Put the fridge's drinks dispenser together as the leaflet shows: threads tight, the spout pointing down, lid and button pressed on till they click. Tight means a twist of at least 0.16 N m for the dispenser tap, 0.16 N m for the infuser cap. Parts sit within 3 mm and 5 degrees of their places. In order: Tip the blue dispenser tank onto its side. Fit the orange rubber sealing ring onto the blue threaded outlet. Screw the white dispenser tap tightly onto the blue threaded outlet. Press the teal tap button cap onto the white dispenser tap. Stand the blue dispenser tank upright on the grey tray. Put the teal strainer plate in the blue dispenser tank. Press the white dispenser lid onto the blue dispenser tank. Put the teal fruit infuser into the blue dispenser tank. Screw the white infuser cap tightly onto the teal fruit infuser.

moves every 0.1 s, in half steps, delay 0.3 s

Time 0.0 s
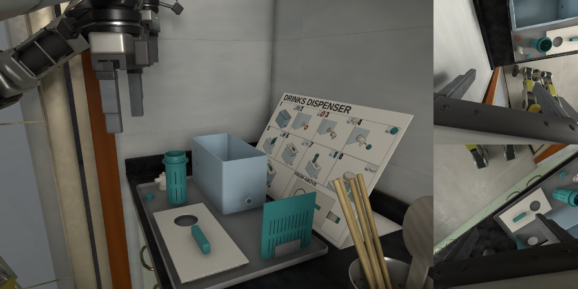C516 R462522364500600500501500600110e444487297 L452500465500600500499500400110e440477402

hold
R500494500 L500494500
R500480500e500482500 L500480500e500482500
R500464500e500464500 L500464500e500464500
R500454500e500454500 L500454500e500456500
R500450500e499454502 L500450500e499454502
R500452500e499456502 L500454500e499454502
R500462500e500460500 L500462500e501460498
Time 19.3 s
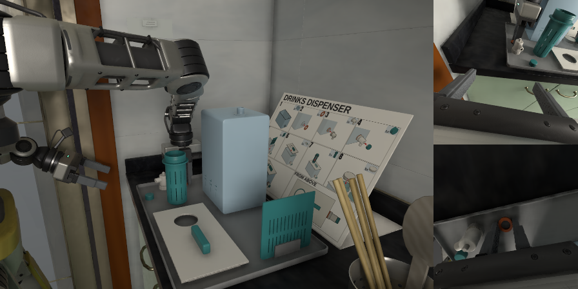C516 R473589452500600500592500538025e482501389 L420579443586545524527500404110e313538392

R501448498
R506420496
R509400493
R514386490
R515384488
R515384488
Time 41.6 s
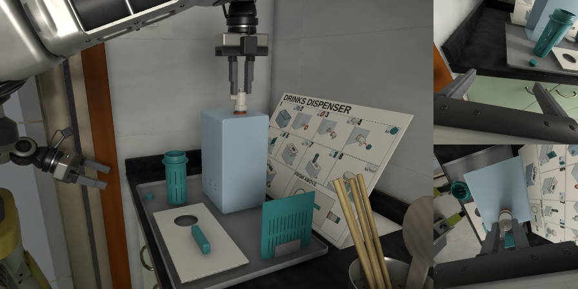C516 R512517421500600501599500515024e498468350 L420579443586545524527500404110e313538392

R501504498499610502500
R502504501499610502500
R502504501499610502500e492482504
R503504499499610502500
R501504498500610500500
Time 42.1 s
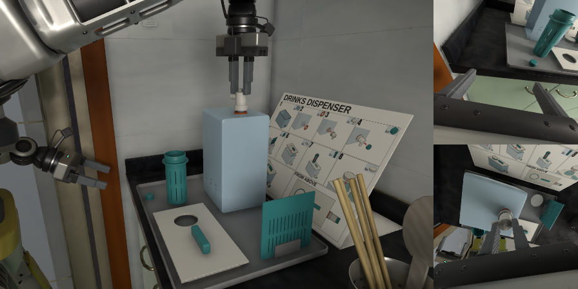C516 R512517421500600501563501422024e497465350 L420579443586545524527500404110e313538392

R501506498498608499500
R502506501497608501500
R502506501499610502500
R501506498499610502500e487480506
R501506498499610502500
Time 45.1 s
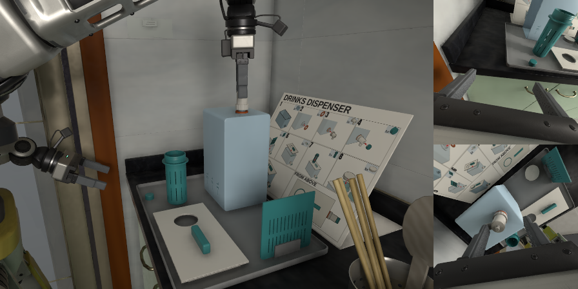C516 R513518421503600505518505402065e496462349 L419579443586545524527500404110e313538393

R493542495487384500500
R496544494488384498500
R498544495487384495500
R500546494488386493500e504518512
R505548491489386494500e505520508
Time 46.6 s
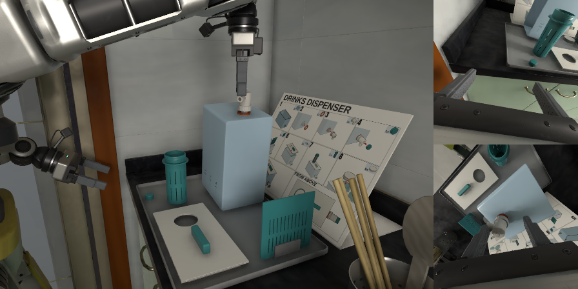C516 R512517421500600498495502600062e500472352 L419579443586545524527500404110e313538392

R515548501504500501500
hold
hold
hold
hold
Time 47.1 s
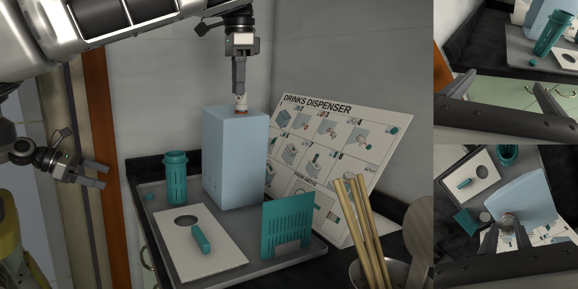C516 R511517421500600499489501599029e500473351 L419579443586545524527500404110e313538392

hold
hold
hold
hold
hold
hold
hold
hold
hold
hold
hold
hold
hold
hold
hold
hold
R512548502
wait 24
R511548500502504501500
R511550500502528501500e506512489
R511552500501556503500e505510491
R511554500503584503500e506510489
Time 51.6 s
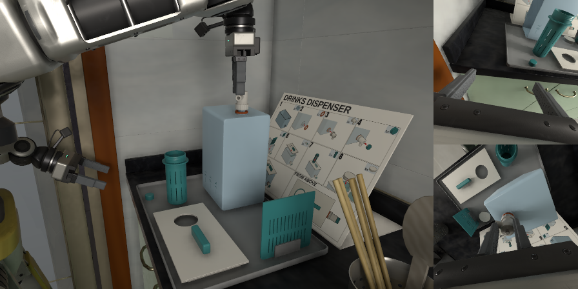C516 R511517421501600500490500600028e500473351 L419579443586545524527500404110e313538392

R511554500502604501500
R511554500502612501500
R509556499502614501500
R508556496499614502500
R505556493496614501500
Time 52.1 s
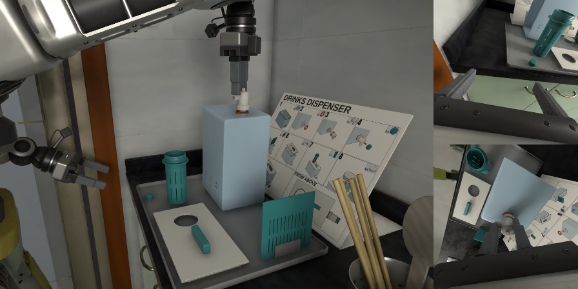C516 R512517422500600501564499577028e499470351 L419579443586545524527500404110e313538393

R505556491494614500500e501502496
R504558489494614500500e501500496
R502558488491614501500e500500500
R503558486489614502500
R503560486489612502500
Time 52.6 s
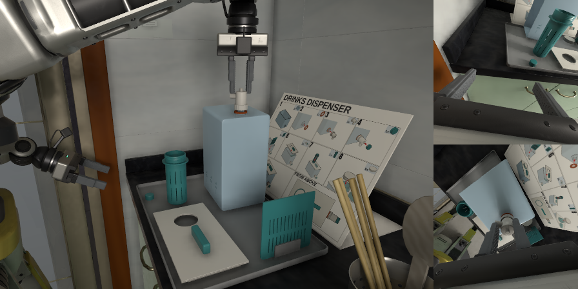C516 R512517423499600505598502481027e498467350 L419579443586545524527500404110e313538393

R500552489490612503500
R497552490492612505500
R496552494492612505500
R494552498492612505500e495496513
R494552500493612508500e495496515
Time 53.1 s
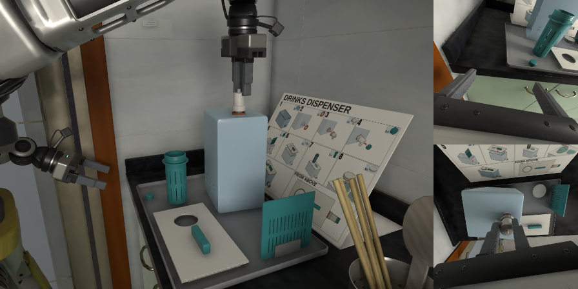C516 R513518421502600504531504405024e497464349 L419579443586545524527500404110e313538392

R492552504495612509500
R496552505495612507500
R499552508495612507500
R501552509497608508500
R504550512499590508500
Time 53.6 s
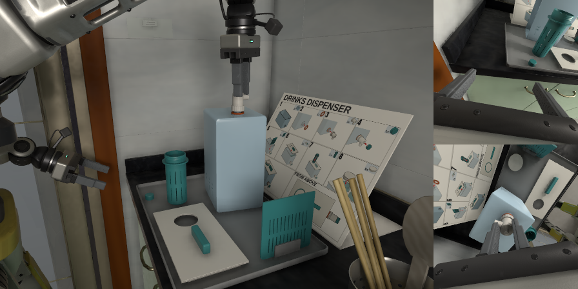C516 R512518420503600503432504427024e494459350 L419579443586545524527500404110e313538392

R504550512499564508500
R506550513500534506500
R506550513500512506500
hold
hold
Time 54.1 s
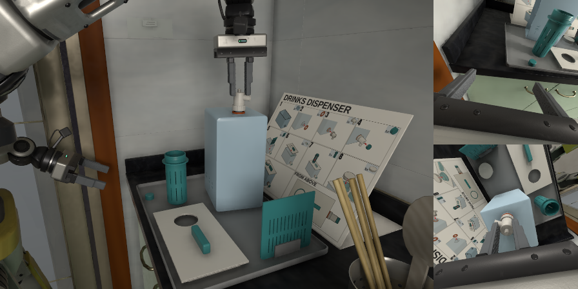C516 R512518419503600500401503488025e492456351 L419579443586545524527500404110e313538392

R502548511
R502542511
R503534510
R501524509
R499514508
R498504506
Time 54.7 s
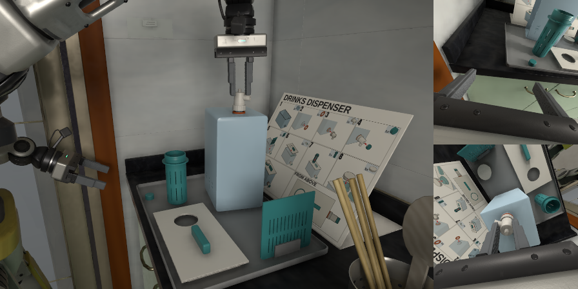C516 R512518419502600500401502489025e492456351 L419579443586545524527500404110e313538392

R499500504
R499498502
hold
R499498502
hold
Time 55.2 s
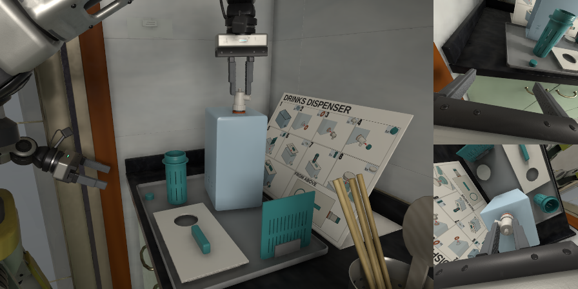C516 R512517420500600500401500489025e492456351 L420579443586545524527500404110e313538392

hold
R498496499502500501510
R498496499500500500526
R500496500
R502498501500494500500
R500498500502472501500
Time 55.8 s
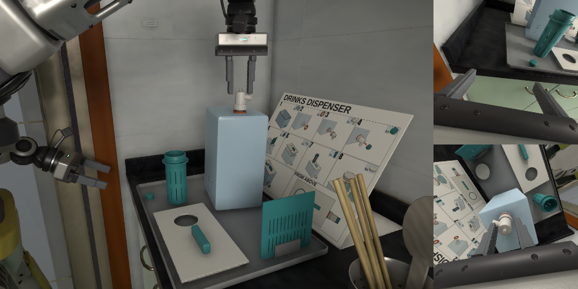C516 R512517420500600500401500489050e492455351 L420579443586545524527500404110e313538392

R499500502500444500500
R499502504500416500500e505508504
R498502506500398500500
R498500506500390500500
R501500504501388498500
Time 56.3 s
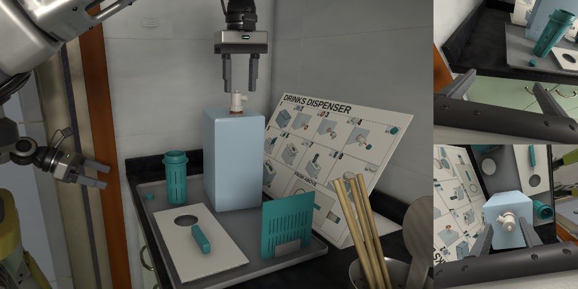C516 R512516421500600500413500451050e493457351 L420579443586545524527500404110e313538392

R501500504501388498500
R499500504500388500500
R498500506500388500500
R498502506501388498500
R499502502501390498500
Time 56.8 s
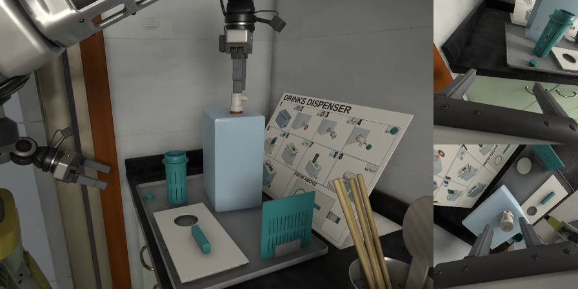C516 R512516422500600500500500400050e495462351 L420579443586545524527500404110e313538392

R500500500500390500500e504508501
R500500500500388500500
R499500502501388498500
R500502500500388500500
R500502500500388500500
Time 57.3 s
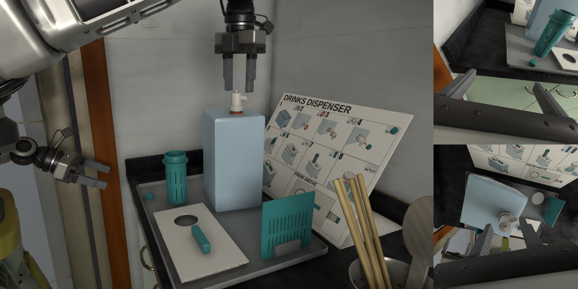C516 R511516423500600501587501451050e497465352 L420579443586545524527500404110e313538392

R500500500500388500500
R500500500501388498500e504508501
R500500500501388498500
R500500500500392500500
R500502500500412500500
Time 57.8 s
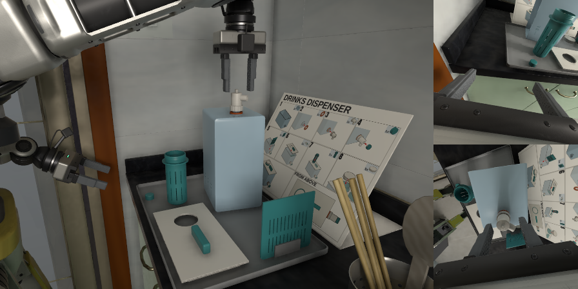C516 R511516423500600501585500552050e499469352 L420579443586545524527500404110e313538392

R500500500500436500500
R501500498500466500500
hold
hold
hold
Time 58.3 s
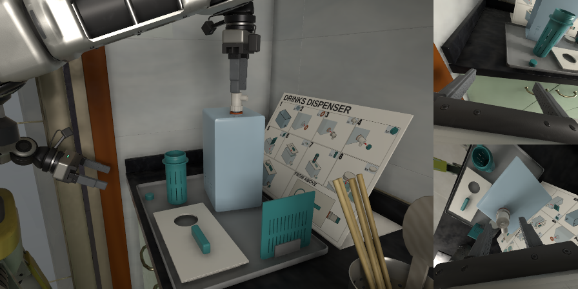C516 R511516422500600501530499595050e499472352 L420579443586545524527500404110e313538392

R496508499498500499497
R495516496498500499494
R495524496
R497528497
R498526499
R500520500500500500460
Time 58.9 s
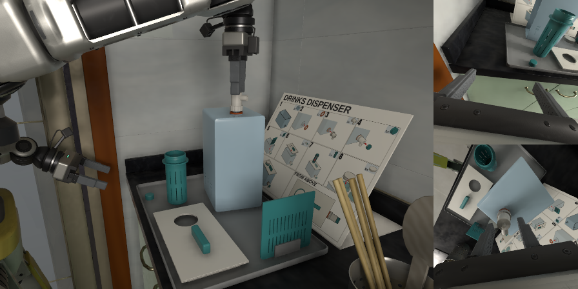C516 R511518422500600500530500595044e500473351 L420579443586545524527500404110e313538392

R501512498498500499460
R501506498498500499490
R500506500500500500490
R500506500500504500490
R500508500498528499500e497494501
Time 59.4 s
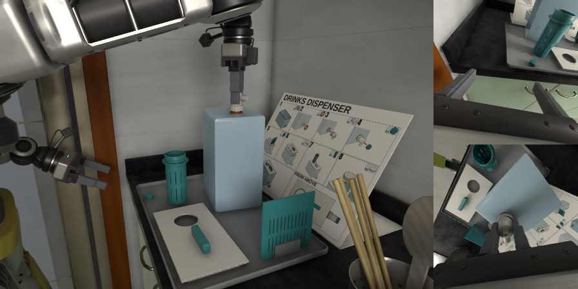C516 R510523422500600500530500595025e501474351 L420579443586545524527500404110e313538392

R501512498500556500500e498492499
R501512498500584500500e499494497
R500512500498604499500e498496499
R500512500500612500500e497492501
R500512500500612500500
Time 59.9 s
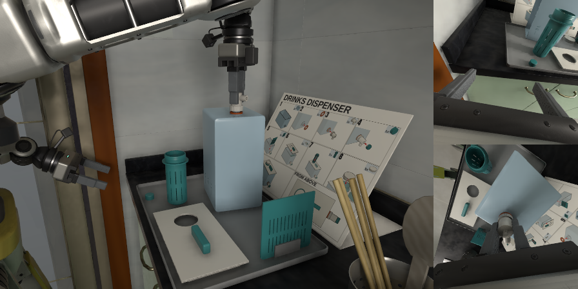C516 R510523422500600500556500583025e500473350 L420579443586545524527500404110e313538392

R500512500500612500500
R502512501500614500500
R502512501500614500500
R502512501500614500500e496486501
R502512501500614500500
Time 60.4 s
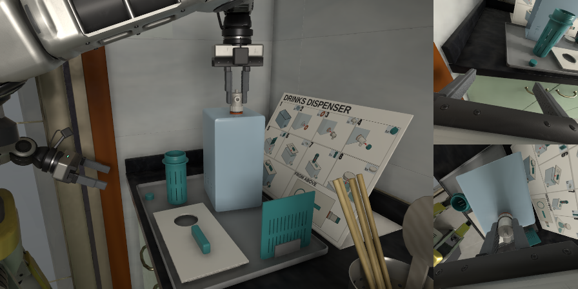C516 R510523422500600500600500493025e499470350 L420579443586545524527500404110e313538392

R502512501500612500500
R503512499500612500500
R503512499500614500500
R503512499500614500500e492484504
R503512499498614499500
